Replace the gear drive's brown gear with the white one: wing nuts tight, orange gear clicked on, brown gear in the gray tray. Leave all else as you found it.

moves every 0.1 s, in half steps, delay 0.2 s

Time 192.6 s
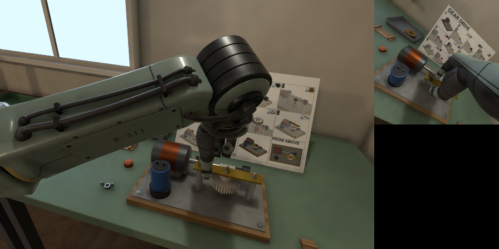C528 R513572337501600501526499597014t519534649i520582651m508552590r487549579e429533286

R458500540i501495499
R493502559
R529504549
R554502520499500502500i499504501
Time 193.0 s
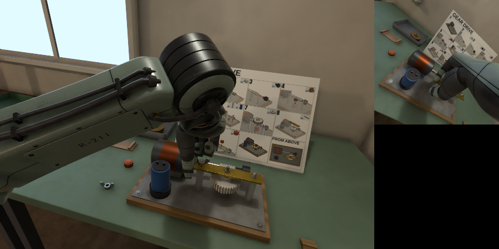C528 R508572345501600501526499597010t519534649i521573649m508552590r487549579e425536288

R553500483i499506501
R533498450
R498500442i499502500
R461500456
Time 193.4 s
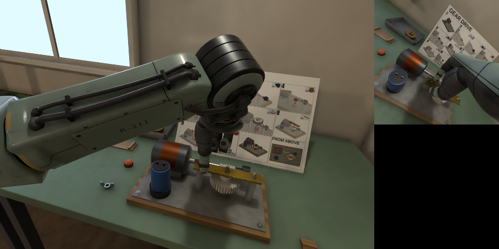C528 R516572342499600500526500597014t519534649i521581650m508552590r487549579e432530288

R444500490i500497499
R449502528i500495499
R477502551
R515504557i499499500
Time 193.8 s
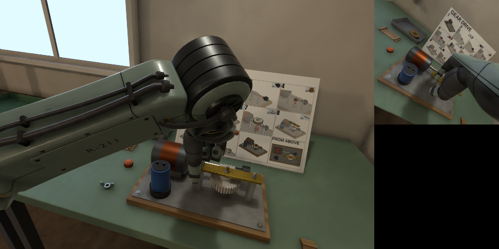C528 R507572339500600501526499596012t519534649i520578649m508552590r487549579e424536286

R544502536i499502501
R558502498i499504501
R543500465i499504501
R511498442i499503501
